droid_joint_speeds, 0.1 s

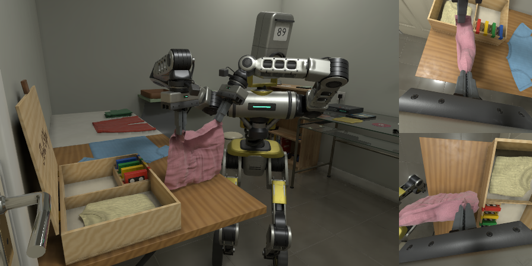R joints 127 40 -114 74 -63 99 -23, 499 -275 215, -1 0 -100, 79 -61 -1, 2. L joints 121 2 -86 94 -81 67 43, 371 -169 229, 32 -44 -84, -81 -58 -1, 2. Torso joints 257. Base. Camera 1257 -110 423, -95 -14 -27, -14 99 1

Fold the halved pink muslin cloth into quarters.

[0.10, -0.14, -0.15, -0.30, 0.15, 0.06, 0.14, 0.96, -0.02, 0.06, 0.08, -0.21, 0.22, 0.16, -0.29, 0.96, -0.001, 0.000, 0.000, 0.00]
